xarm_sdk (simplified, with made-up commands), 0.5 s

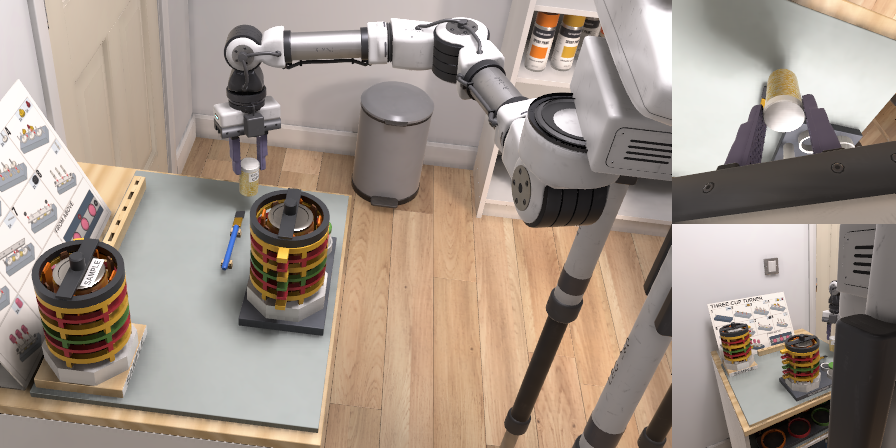R 710 -307 116, -7 13 -99, -87 -50 0, 37. Base. Camera 512 894 1005, 2 -77 -64, -99 -9 8
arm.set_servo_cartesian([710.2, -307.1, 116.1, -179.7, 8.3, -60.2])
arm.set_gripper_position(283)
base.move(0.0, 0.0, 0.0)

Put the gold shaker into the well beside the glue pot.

arm.set_servo_cartesian([639.1, -218.6, 133.2, -179.8, 8.7, -60.2])
arm.set_gripper_position(1)
